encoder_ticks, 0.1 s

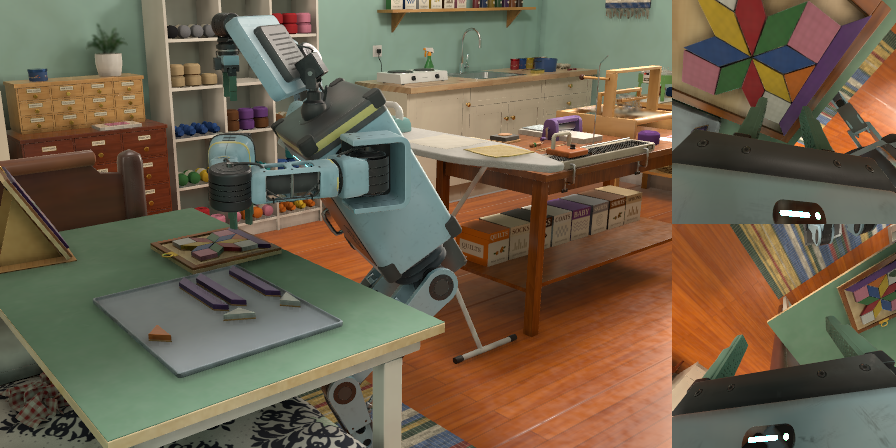R joints 52 128 17 108 139 -109 26, 293 -403 1196, 0 0 -100, 0 100 0, 110. L joints 121 10 -83 118 92 -97 -126, 340 -20 899, 1 0 -100, -82 -57 0, 46. Torso joints 340. Base. Camera 646 1889 1455, -28 -92 -28, -96 29 -1
2635,3503,2239,3278,3635,803,2344,110,3423,2160,1106,3396,3097,950,612,46,340,0,0,2048

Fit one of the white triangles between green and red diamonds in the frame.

2635,3503,2239,3278,3635,803,2344,110,3421,2260,1121,3438,3114,940,754,46,340,0,0,2048
